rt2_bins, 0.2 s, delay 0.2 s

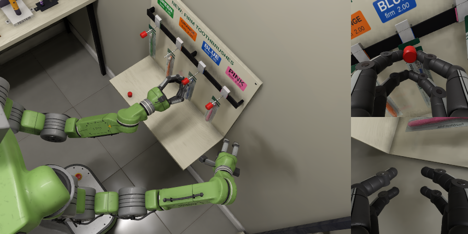R 635 -388 261, 67 38 -64, 56 32 77, 36, tips 18 -26 147, 18 26 146, -18 26 147, -18 -26 147. L 656 -92 320, 100 -1 3, 0 -91 -42, 14, tips 19 16 145, 18 -15 145, -18 -5 145, -18 4 145. Base. Camera 176 -468 1389, 32 24 -92, 76 -64 10

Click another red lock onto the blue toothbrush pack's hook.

0 127 128 128 128 128 128 182 128 128 128 128 128 128 128 128 128 128 128 128 135 128 128 128 128 128 255 128 128 128 128 128 128 128 128 128 128 128 128 128 128 128
